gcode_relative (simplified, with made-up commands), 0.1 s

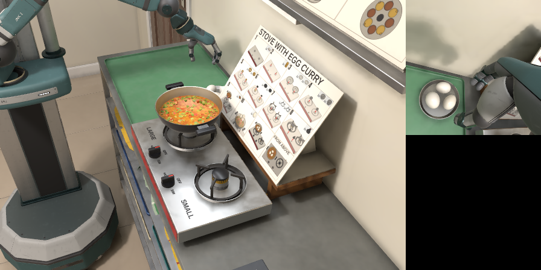R 289 660 189, -10 5 -99, 49 87 0, 61, tips 15 9 124, 21 85 125, 4 84 125. Base. Camera 1474 160 887, -71 30 -63, 38 92 0

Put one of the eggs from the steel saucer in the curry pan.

G91 G1 X4.8 Y8.7 Z-20.2 A0.2 B0.1 C-0.2 S61.2
